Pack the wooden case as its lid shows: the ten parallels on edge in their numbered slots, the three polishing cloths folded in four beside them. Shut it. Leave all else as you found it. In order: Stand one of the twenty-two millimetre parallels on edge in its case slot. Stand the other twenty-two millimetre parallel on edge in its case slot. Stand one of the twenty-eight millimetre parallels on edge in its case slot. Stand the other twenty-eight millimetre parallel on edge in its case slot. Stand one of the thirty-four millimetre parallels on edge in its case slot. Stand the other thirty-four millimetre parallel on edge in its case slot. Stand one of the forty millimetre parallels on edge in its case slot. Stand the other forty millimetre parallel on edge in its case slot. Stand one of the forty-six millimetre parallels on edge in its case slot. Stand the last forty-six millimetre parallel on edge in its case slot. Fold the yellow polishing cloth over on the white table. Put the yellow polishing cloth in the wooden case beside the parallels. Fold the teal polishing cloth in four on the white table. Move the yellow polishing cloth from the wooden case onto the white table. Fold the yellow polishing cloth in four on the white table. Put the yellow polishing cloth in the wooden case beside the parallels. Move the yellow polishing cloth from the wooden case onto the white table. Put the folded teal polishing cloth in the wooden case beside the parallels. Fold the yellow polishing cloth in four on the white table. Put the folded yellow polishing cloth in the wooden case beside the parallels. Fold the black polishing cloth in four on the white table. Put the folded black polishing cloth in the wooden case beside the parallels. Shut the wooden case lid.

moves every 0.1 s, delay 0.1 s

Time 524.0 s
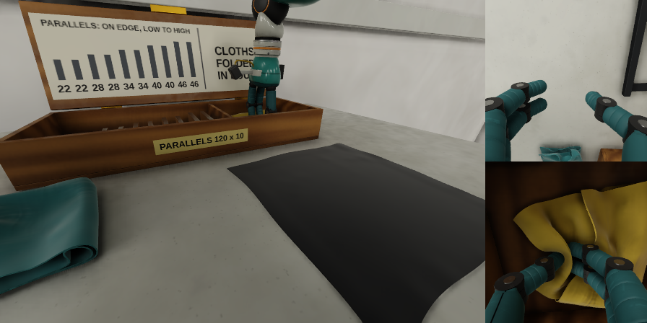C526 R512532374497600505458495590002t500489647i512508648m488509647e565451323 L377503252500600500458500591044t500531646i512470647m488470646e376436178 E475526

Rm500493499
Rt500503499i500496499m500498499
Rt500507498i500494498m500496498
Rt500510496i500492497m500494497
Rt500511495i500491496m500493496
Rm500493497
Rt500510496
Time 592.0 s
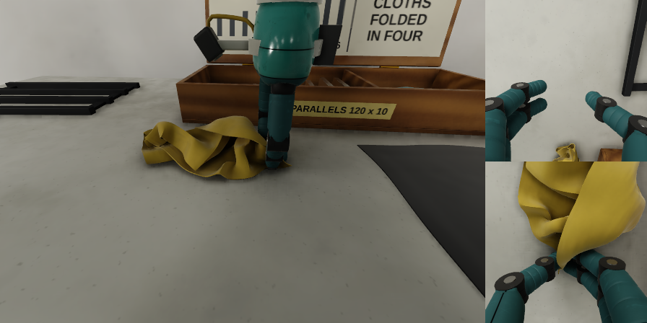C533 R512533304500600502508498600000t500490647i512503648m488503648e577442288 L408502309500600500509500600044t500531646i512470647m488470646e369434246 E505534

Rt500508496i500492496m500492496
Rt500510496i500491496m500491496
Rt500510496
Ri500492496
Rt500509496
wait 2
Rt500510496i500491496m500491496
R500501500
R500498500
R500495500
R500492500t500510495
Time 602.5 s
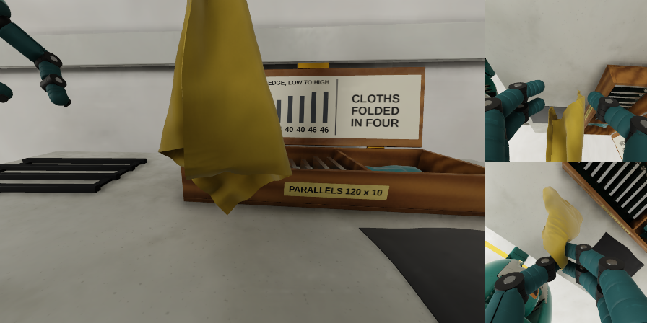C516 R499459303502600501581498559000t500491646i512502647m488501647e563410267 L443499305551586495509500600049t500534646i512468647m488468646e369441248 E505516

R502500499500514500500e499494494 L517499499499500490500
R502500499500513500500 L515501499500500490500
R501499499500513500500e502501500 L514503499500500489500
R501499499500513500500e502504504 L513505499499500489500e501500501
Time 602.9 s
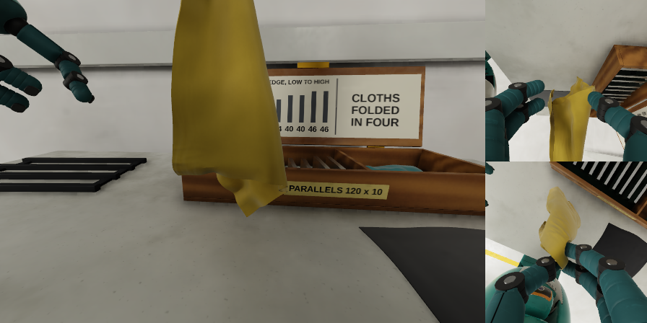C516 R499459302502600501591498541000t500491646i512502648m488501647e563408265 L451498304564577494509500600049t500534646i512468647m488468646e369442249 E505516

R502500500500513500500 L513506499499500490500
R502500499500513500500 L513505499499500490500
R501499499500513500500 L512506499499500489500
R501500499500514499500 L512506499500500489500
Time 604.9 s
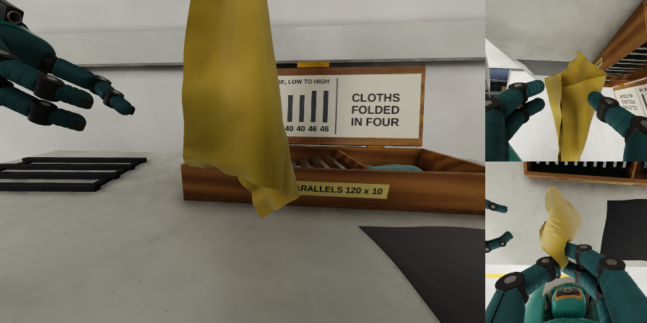C516 R501459301503600500600497500000t500491646i512502648m488500647e563407264 L462502303585553492509500600049t500534646i512468647m488468646e370445253 E505516

hold
hold
hold
hold
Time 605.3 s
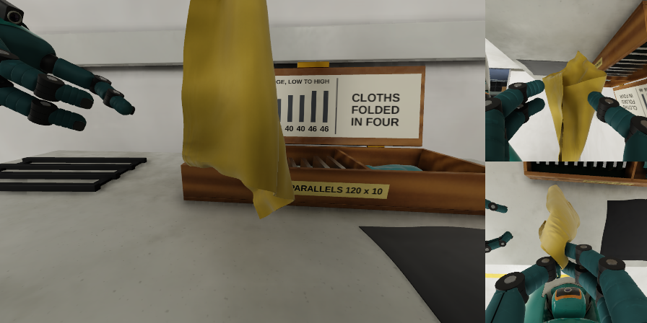C516 R501459301503600500600497500000t500491646i512502648m488500647e563407264 L462502303585553492509500600049t500534646i512468647m488468646e370445253 E505516

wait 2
L501500500
L503501500t500499500
L507502499
L511503498i500501500
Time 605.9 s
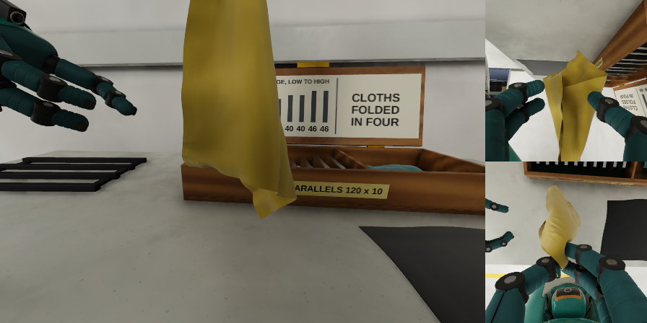C516 R501459301503600500600497500000t500491646i512502648m488500647e563407264 L463502303585553492509500600049t500533646i512468647m488468646e370445253 E505516

L515504497t500495499i500504499m500504499
L519505496t500498500i500503500m500503500
L520506496t500492498i500506499m500506499
L520506496t500499500i500502500m500502500
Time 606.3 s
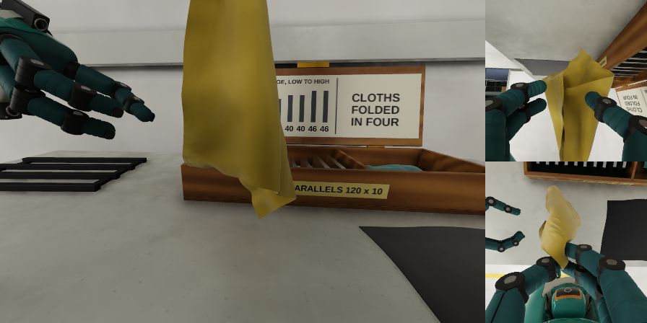C516 R501459301503600500600497500000t500491646i512502648m488500647e563407264 L470504301585553492509500600043t500530645i512470646m488470646e372444257 E505516

L520506497t500494499i500504499m500504500
L519506497t500502501i500499501m500500501
L516506498
L514506498
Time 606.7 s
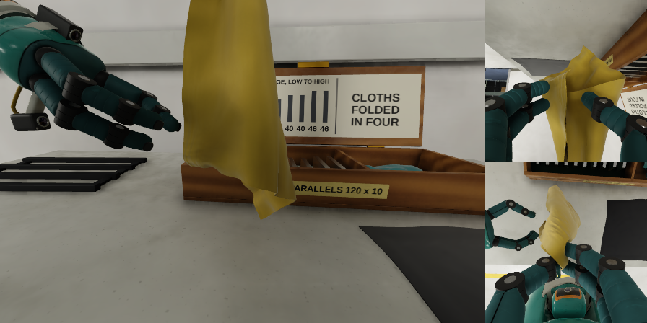C516 R501459301503600500600497500000t500491646i512502648m488500647e563407264 L478507300585553492509500600037t500527645i512473646m488473646e375444263 E505516

L512506498e509498511
L511507499
L511507499
R500500500 L510507499
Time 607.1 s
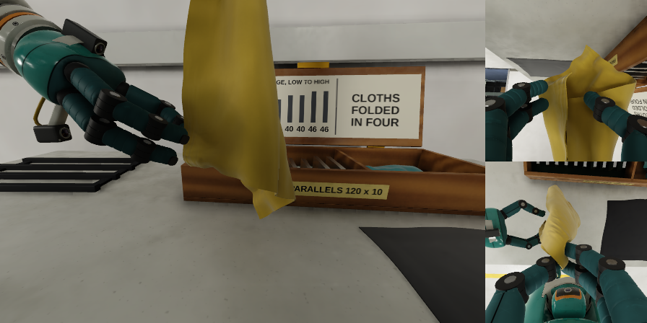C516 R501459301503600500600497500000t500491646i512502648m488500647e563407264 L484510299585553492509500600040t500529645i512471647m488472647e379444267 E505516

L509505499
L507504499
L504503500
hold
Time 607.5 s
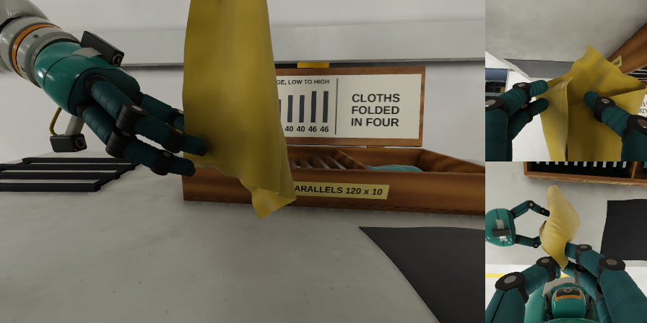C516 R501459301503600500600497500000t500491646i512502648m488500647e563407264 L487512299585553492509500600040t500529645i512471647m488472647e381445271 E505516

L500500500
hold
L500500500
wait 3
L500499500t500496500i500505500m500505500
L500498500t500495500i500506500
L500497500i500506500m500505500
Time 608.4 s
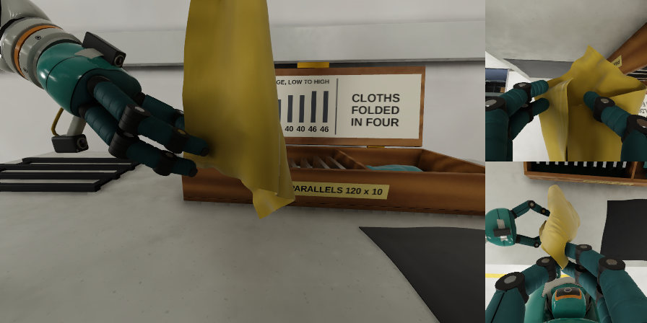C516 R501459301503600500600497500000t500491646i512502648m488500647e563407264 L487512299585553492509500600037t500528645i512473647m488474647e381445271 E505516

Lt500495500i500506500m500505500
L500499500t500495500i500506500m500505500
L500499500i500506500m500505500
Lt500495500i500506500m500505500
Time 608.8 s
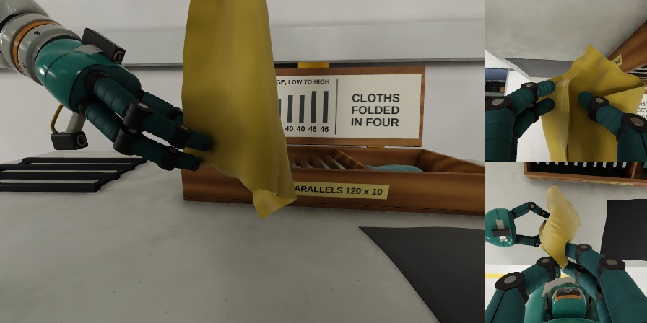C516 R501459301503600500600497500000t500491646i512502648m488500647e563407264 L487511299585553492509500600024t500521645i512480647m488480647e381445271 E505516

Lt500495500i500506500m500505500
Li500506499m500505500
Lt500495500i500506499m500505500
Lt500495500i500506500m500505500
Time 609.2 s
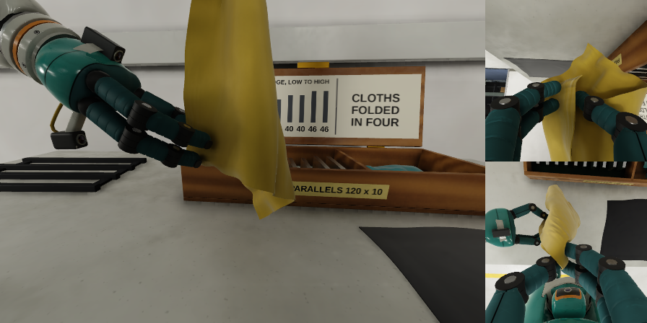C516 R501459301503600500600497500000t500491646i512502648m488500647e563407264 L487511299585553492509500600013t500516645i512487647m488485647e381444271 E505516

Li500505500m500505500
Lt500495500i500505500m500506500
Lt500495500i500505500m500506500
Li500505500m500506500
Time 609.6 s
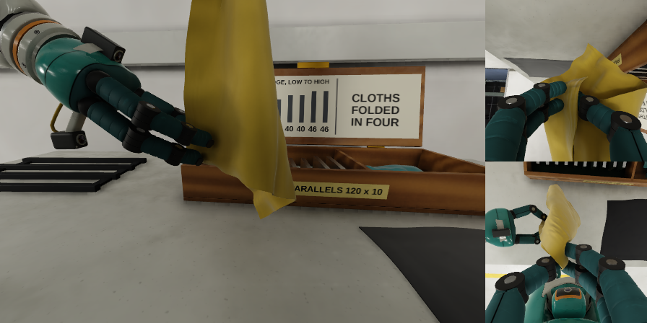C516 R501459301503600500600497500000t500491646i512502648m488500647e563407264 L487511299585553492509500600002t500511645i512493647m488491647e381444271 E505516

Lt500495500i500505500m500506500
Lt500495500i500505500m500506500
Lt500494499m500506499
Lt500495498i500505498m500506498
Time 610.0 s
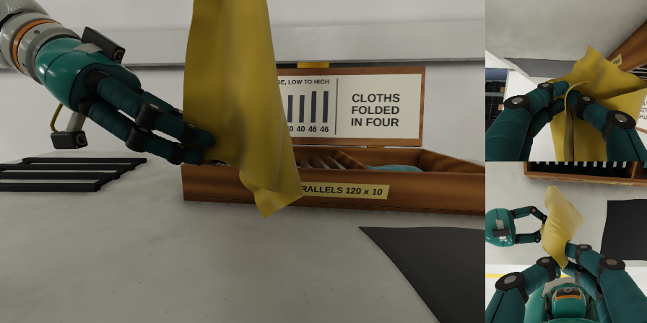C516 R501459301503600500600497500000t500491646i512502648m488500647e563407264 L487511299585553492509500600000t500509647i512495648m488494649e381444271 E505516

Lt500491496i500509496m500509496
Lt500487494i500511495m500512495
hold
Lm500511495
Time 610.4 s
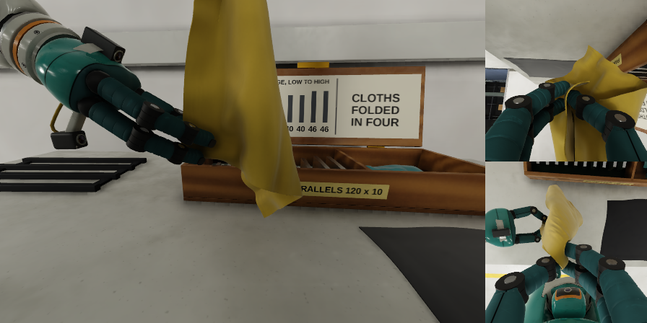C516 R501459301503600500600497500000t500491646i512502648m488500647e563407264 L487511299585553492509500600000t500509647i512497648m488495648e381444271 E505516

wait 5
R501500500500499500500 L499500500500500501500
R501501500500497500500 L497499500500500502500
R502501500500496500500 L495498500501500503500
R502502499500495500500 L494498501501500504500
R502502499500494500500 L493498501500500504500
